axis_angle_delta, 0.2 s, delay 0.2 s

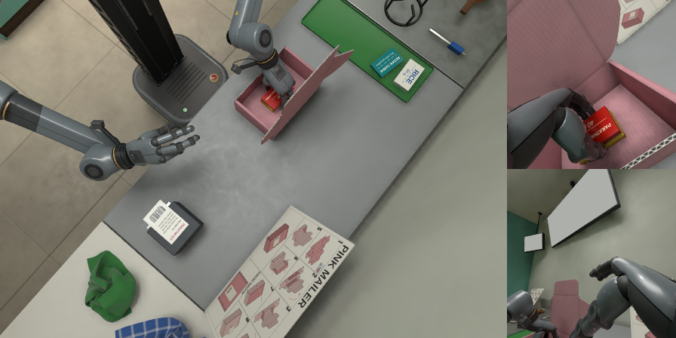R 507 -261 264, 24 91 -34, 68 9 73, 96, tips 17 -13 122, 29 102 125, 6 107 125, -13 40 67. L 586 38 42, 0 0 -100, -100 2 0, 53, tips 17 -11 123, 27 -81 125, 6 -81 125, -13 -42 57. Base. Camera 767 -300 1011, -8 11 -99, 77 64 1

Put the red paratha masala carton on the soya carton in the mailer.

right position: 0.0 0.0 0.0; thumb: 0.0 0.0 0.0; index: 0.0 0.4 -0.1; middle: 0.0 -0.1 0.0; ring: 0.0 -0.1 0.0
left position: 0.0 0.1 -1.0; rotation: -0.53 -0.84 -0.11 0.3; gripper: 3.8; thumb: 0.1 -1.0 -0.1; index: 0.0 0.5 0.0; middle: 0.0 0.5 -0.1; ring: 0.0 0.0 0.0
base: 0.0 0.0 0.0
